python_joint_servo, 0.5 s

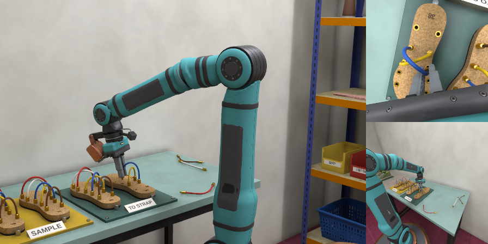R joints -18 -7 123 -3 77 -13, 482 124 73, -19 -12 -97, -53 85 0, 10. Camera -980 1003 627, 77 -61 -21, -62 -79 1
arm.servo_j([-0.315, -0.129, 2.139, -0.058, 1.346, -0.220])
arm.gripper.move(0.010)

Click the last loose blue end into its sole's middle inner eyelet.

arm.servo_j([-0.315, -0.119, 2.141, -0.057, 1.350, -0.192])
arm.gripper.move(0.000)
